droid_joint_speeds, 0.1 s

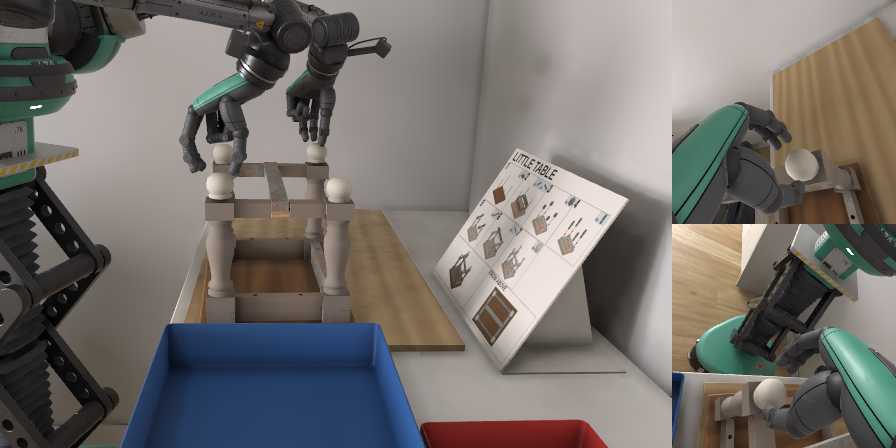R joints 104 21 -108 63 132 -107 -129, 469 -113 278, 1 -1 -100, -99 14 -1, 46, tips 15 17 124, 24 78 125, 6 78 125, -10 40 65, -21 39 59. L joints 112 20 -123 64 108 -111 162, 522 223 278, -1 -2 -100, 61 -80 1, 46, tips 15 -18 124, 24 -78 125, 6 -78 125, -10 -40 66, -22 -39 59. Torso joints 324. Base. Camera 855 -970 459, -22 94 -27, 97 24 4

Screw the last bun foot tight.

[-0.12, 0.01, 0.00, -0.01, -0.08, 0.09, -0.02, 0.57, 0.000, 0.012, 0.002, 0.000, 0.000, 0.000, 0.000, -0.013, 0.001, 0.000, 0.000, 0.000, 0.000, 0.000, 0.000, -0.12, 0.01, 0.00, 0.02, -0.05, 0.10, 0.05, 0.57, 0.000, 0.000, 0.000, 0.000, 0.000, 0.000, 0.000, 0.000, 0.000, 0.000, 0.000, 0.000, 0.000, 0.000, 0.000, 0.000, 0.000, 0.000, 0.00]
